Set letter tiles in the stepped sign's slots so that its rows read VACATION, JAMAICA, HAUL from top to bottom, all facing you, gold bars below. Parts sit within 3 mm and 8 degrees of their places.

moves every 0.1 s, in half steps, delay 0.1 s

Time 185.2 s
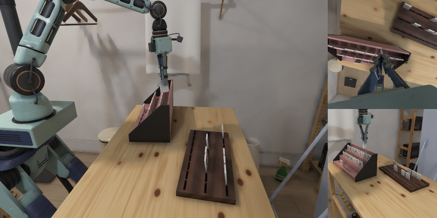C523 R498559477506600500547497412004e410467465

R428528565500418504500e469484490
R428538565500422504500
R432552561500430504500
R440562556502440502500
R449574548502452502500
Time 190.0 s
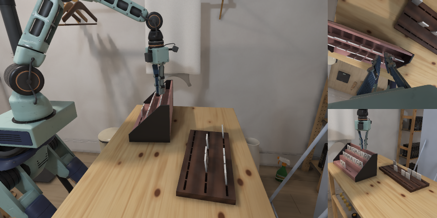C523 R497568469505600501545499411015e410466463

R566502419502588496500
R566506417502590496531
R566512417502588496500
R568516417504588494500
R566518419503588492500
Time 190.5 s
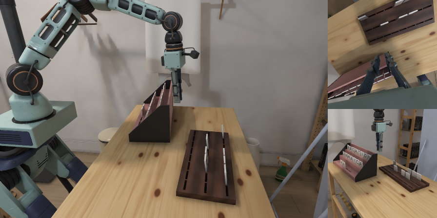C523 R515570446508600498463501407026e425476465

R566522417503586492500e563556489
R566526417505584492500
R566532417505582492500
R566534417505576492500
R564540419505572492500
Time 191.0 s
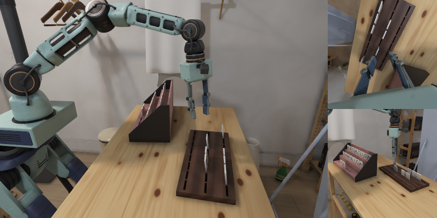C523 R534576424511599495408508462046e443492459

R563546423505564492500
R555548432503552492500
R548552440504542494500
R535550459504530494500
R522548474502520496500
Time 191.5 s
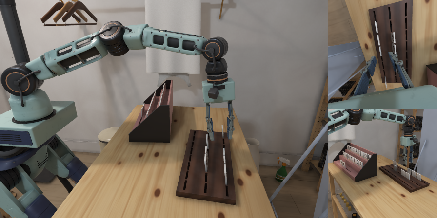C523 R549590405513599493402513513046e457512443

R513536489500512496500
R506526496
R502514500500502498500
hold
hold
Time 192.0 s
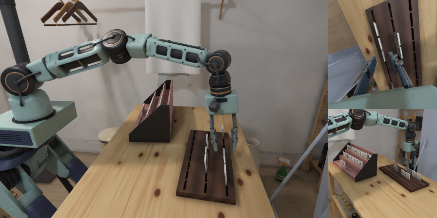C523 R551597403514599493403515521046e460518439

hold
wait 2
R500510500
R498520500498498500500
R500528500
R500528502
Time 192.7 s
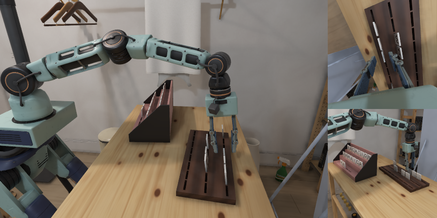C523 R551600403514599492403515520046e460519440

R500522500e503514508
R500512502500500498460
R500506500500500500460
R500502500500500500460
R500500498500502500462
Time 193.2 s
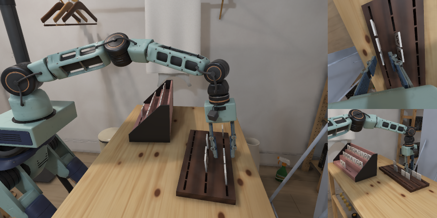C523 R551604403514599492403516520038e461521441

hold
R500500500500500500500
hold
hold
hold
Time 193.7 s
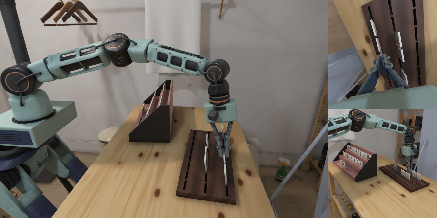C523 R551604403514599492403516520004e461521441

R500498500
R500494500
R498486500
R496476500
R494458502500496500500
R490438507500490502500
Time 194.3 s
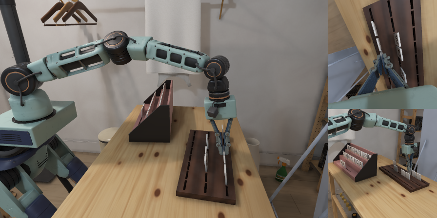C523 R550601403514599492403516520004e460520441

R481420519498482502500
R470414534496474504500
R457414547496462506500
R450422556496454506500e455432549
R444432562494444506500
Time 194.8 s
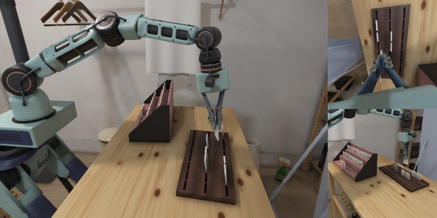C523 R543579411514599494401514495004e453504448

R439440567493436509500
R435446571493428511500
R435454573495422510500
R433462575495416510500
R431468575495412508500e433444521
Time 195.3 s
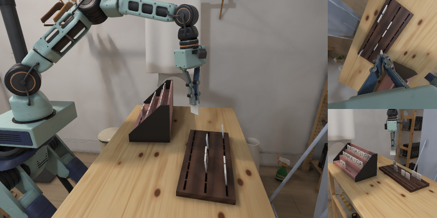C523 R525564430511599496425506434004e437485460

R433474573497412508500e435450515
R435480573497412508500
R435486573497412508500
R435490573496412506500
R435496571496412504500
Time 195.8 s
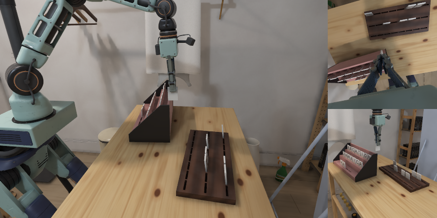C523 R507558450508600499498499400004e418470462

R435504571498412504500
R433512573500414506500e455478491
R431518575500414506500
R433528575500418502500
R435540573500424502500
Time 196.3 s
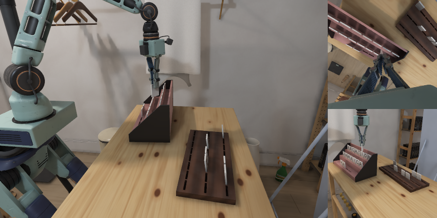C523 R488561470504600502572499431004e404462458

R437552569502432502500
R442562564502442502500
R450574554502452502500
R461582545502462500500
R472582532502474500500
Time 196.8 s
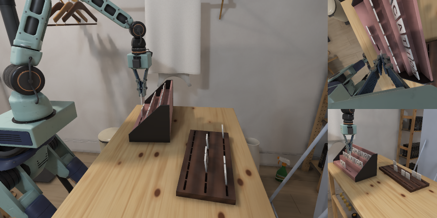C523 R472578487501600504598500481004e400461459

R481574517502484500500e522518530
R491562509502490500500e522518527
R496550504502494500500
R500532500
R500518500
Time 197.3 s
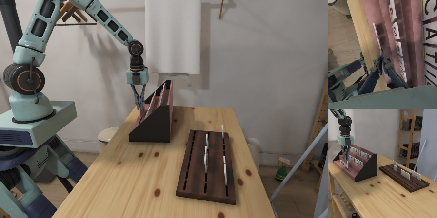C523 R469596490500600504600500494004e406466466

R500508502
hold
hold
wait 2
R500504500
R502508500
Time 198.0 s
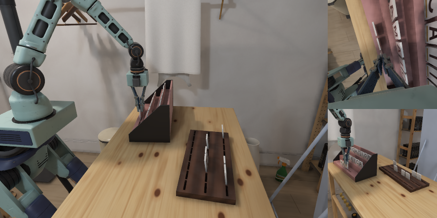C523 R469597490500600505600500493004e408467467

R502514500
R500518500500500498500
R500520498
R500516500
R500508500
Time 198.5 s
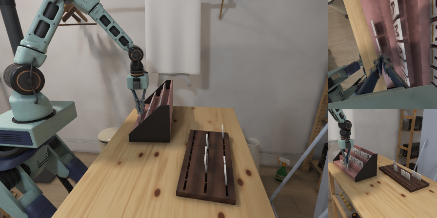C523 R469601490501600505600499493004e410468468

hold
hold
R500502500500500500510
R500502500500500500509
hold
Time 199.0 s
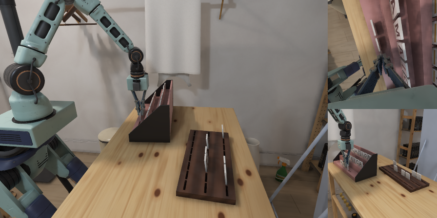C523 R469602490501600505600499493006e410468468

hold
hold
R500498500
R500492500
R500484500
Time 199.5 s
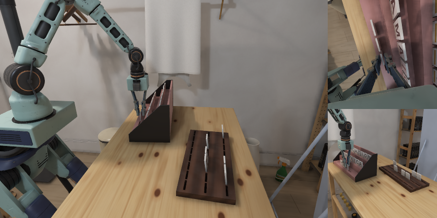C523 R469602490501600505600499493015e410468468

R500466500
R502444498500504500500
R511426489500514502500
R527416478498526502500
R543416463498544502500e483490485
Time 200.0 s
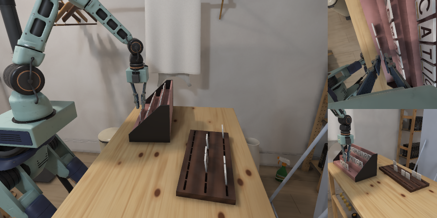C523 R470590489501600505599499489015e405464464

R557426452498562504500
R566442443498576504500
R570458441498584504500
R570468441496590502500
R568478443496590502500e540526523
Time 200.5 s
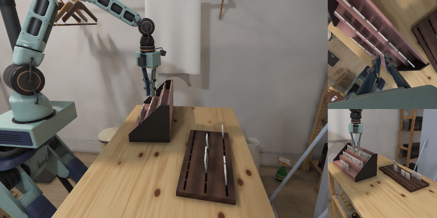C523 R485572477501600503576502435015e406464462

R564486445498588502500e544532525
R562492447498588500500
R560496448496590500516
R561498450498590500500
R560504448498590498500
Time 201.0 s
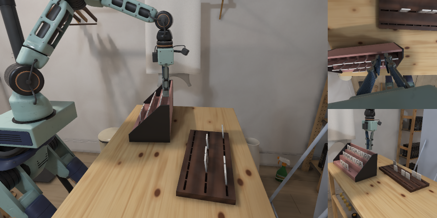C523 R503568462500600500500500400016e419473467

R560508448496590498500e557550508
R562512447498590498500e560556504
R564518447498588498500
R564526443498588496500
R568534441498590496500
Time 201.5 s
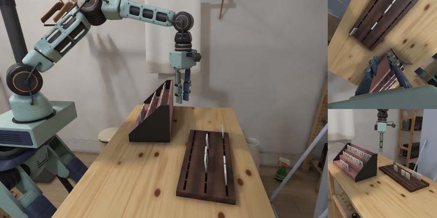C523 R520570448500600498425499434031e435488468

R568542441498584496500
R568556441498578496500
R559564450498564496500
R545568461498548496500
R532562476500530494500
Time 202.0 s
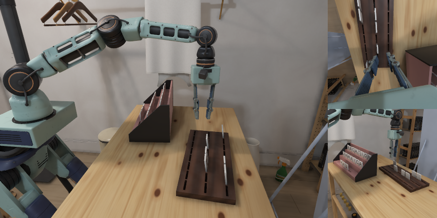C523 R538583433499600496400499503031e453508456

R519554489500518496500
R508540495500510498500
R504528498500504498500e503514508
R500514500e499508512
hold
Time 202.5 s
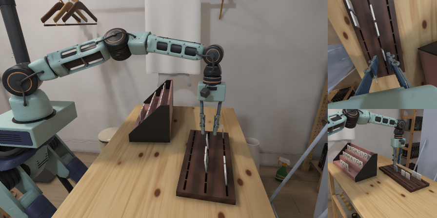C523 R543597429500600495402501521031e458518453

R500500500
hold
hold
hold
R500510500
R502520500
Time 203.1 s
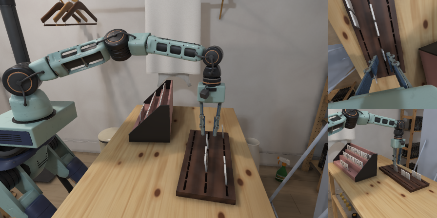C523 R543597429501600495402502520031e458518454

R502528500
R500528500
R498522500
R500514500500502500469
hold
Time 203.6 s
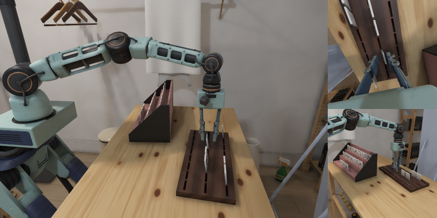C523 R543603429501600495402502520031e458521454

R500502500
hold
hold
hold
hold
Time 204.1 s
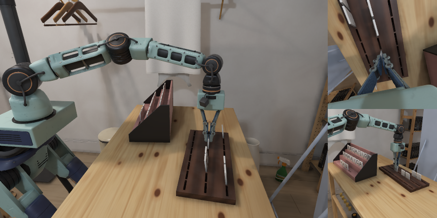C523 R543604429501600495402502521004e458521454

R500498500
R500494500
R500486500
R500476500500498500500
R498456502500496500500
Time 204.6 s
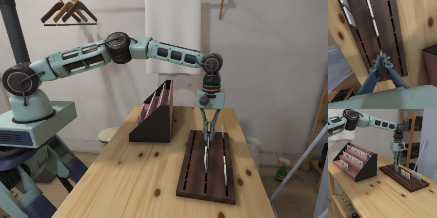C523 R543603429501600495402502521004e458521454

R494434504500492500500
R483416511500482500500
R471404518500472502500
R458404527500460504500e462434529
R448412534502448504500e454432535
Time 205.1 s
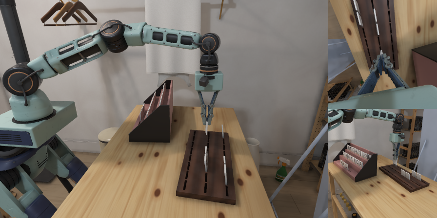C523 R539584431502600496400502508004e453508456

R439422542502432504500
R433430547502420504500
R431446547500414504500
R433458545500412504500
R435468545502410504500
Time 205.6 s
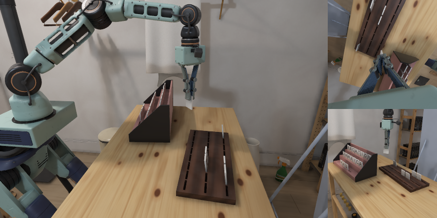C523 R523564442502600498416500445004e437487465

R437476543502410504500e440448502
R439484542502410504500e442454500
R439490542502410502500e441454492
R439496542502410500500
R439502540502410500500
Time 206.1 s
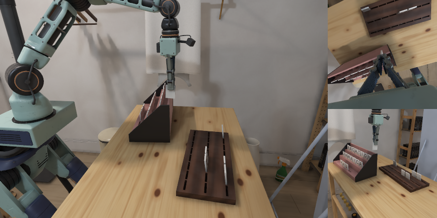C523 R505558454501600500486500401004e419472465

R439508542502412500500
R439514542502412500500
R435522545502412500500
R433534545502414500500
R433550545502416498500e467486488
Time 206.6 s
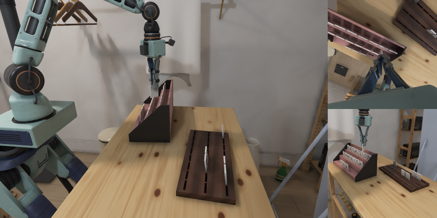C523 R488561465501600503566501425004e404462458

R433564545502420498500
R441576540502436498500
R452584533502450500500
R466586525502466500500
R479580516502478500500
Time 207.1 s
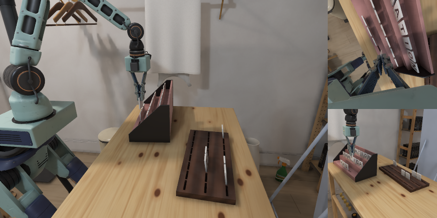C523 R471580476500600504598501482004e400460457

R490564507502488500500
R496550502502494500500
R498534502
R500520500
R500510500
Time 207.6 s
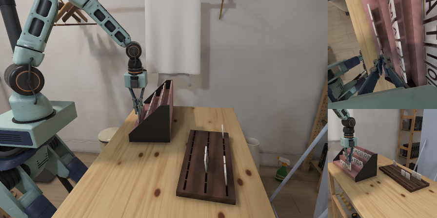C523 R468596478500600505600501493004e407464461

hold
hold
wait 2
R500502500500498498500
R500508500502498496500
R500514502
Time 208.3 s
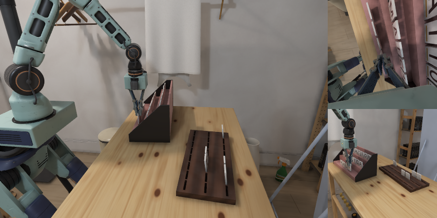C523 R468597478500600505600500494004e407465462

R500518500e507508514
R500520500e507508514
R500516502
R500510500
hold
